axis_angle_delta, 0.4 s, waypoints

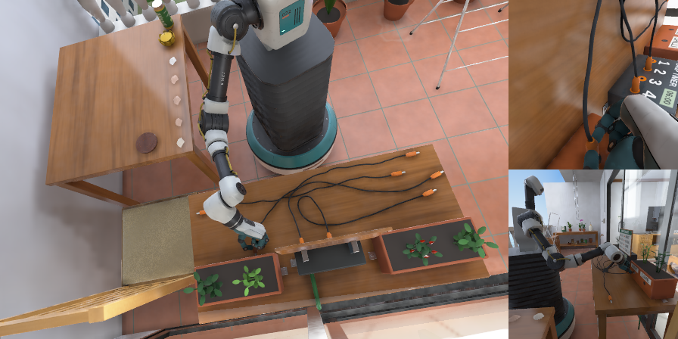R 628 -467 48, 68 -39 -63, 29 92 -26, 3, tips 18 34 106, 18 59 109, 7 45 62, -10 43 56, -22 41 51. Base. Camera 748 -345 1020, -36 1 -93, 46 87 -17

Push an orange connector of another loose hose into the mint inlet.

position: 0.3 -0.2 0.1; rotation: 0.54 0.73 0.42 0.1; gripper: 0.0; thumb: 0.3 2.6 -1.8; index: 0.6 -2.6 -2.1; middle: 0.0 -0.1 0.1; ring: 0.0 0.0 0.0; little: 0.0 0.0 0.0
base: 0.0 0.0 0.0
